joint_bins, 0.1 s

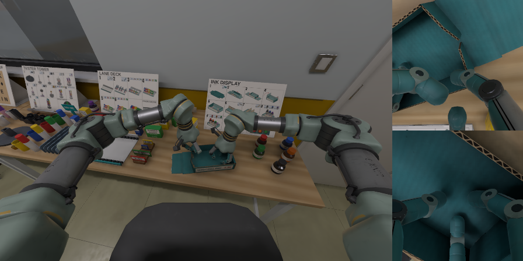R joints 83 34 -99 101 -117 82 -54, 483 -115 860, -2 17 -99, 13 -98 -17, 28, tips 0 -23 146, 19 11 147, -19 11 147. L joints 78 20 -80 97 -135 108 137, 491 19 922, 2 -14 -99, -10 99 -14, 10, tips 0 -1 146, 16 -10 108, -16 -10 109. Torso joints 374. Base. Head 0 44. Camera 104 -2 1413, 72 0 -69, 0 -100 0

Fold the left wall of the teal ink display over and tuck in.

128 128 128 128 128 128 128 86 128 128 128 129 129 128 128 128 128 122 144 134 141 131 122 126 17 128 128 128 128 128 128 128 128 128 128 128 128 128 128 128
